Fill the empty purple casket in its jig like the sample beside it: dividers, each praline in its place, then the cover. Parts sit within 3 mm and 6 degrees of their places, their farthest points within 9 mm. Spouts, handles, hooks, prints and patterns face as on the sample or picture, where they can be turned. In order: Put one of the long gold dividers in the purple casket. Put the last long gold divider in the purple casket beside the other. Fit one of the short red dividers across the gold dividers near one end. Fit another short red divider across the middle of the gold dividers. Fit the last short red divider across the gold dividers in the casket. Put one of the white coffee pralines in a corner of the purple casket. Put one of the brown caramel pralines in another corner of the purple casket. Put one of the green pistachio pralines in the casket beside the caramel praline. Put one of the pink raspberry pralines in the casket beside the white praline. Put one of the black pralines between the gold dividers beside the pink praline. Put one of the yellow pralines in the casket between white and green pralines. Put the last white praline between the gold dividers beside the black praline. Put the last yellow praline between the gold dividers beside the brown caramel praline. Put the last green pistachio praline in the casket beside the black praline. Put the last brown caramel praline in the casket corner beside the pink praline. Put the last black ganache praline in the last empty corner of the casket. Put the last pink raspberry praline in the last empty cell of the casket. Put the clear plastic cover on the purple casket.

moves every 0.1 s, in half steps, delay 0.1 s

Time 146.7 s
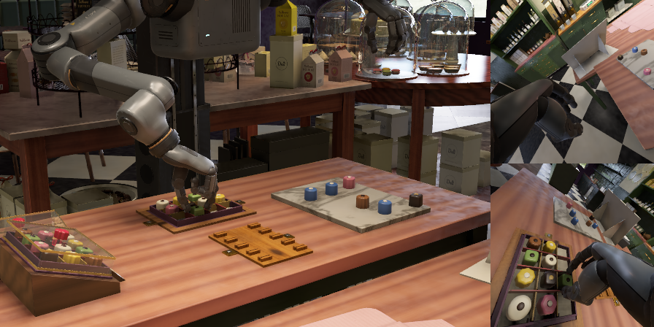C516 R476617597502600499599498511017t517523624i525569625m506544566r487542559e395548657 L590553723500600500427500569031t517477624i526429625m506429624r485428621e570491828

Rm500500506r500499505
Rm500500504r500499504
Rm500500503r500499503
R500492500
R500480500m500500501r500500501
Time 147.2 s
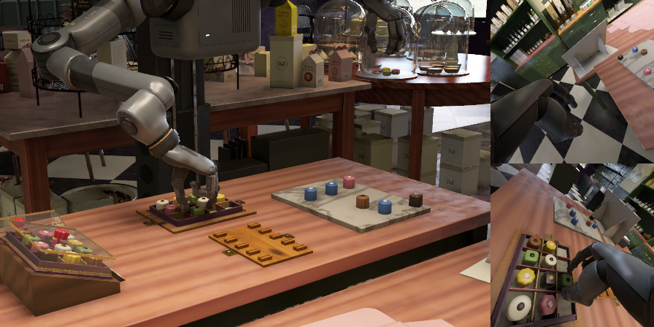C516 R476617597502600499599498511019t517522624i526571625m506544574r487540565e395548657 L590553723500600500427500569031t517477624i526429625m506429624r485428621e570491828

R506460501
R514442501500502500500
R541448504500508500500
R571464509500512500500
R594480511500516500500
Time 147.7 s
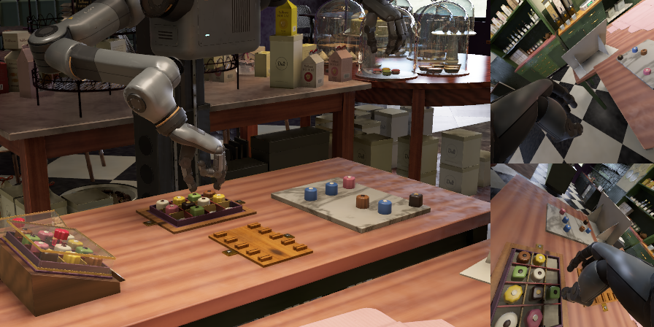C516 R483606598502600499600498507019t517522624i526571625m506544575r487540566e394545655 L590553723500600500428500569031t517477624i526429625m506429624r485428621e570491828

R602492512500516500500
R606498514500516500500
R604498512500518500500
R604498512500518500500
R604498514500518498500
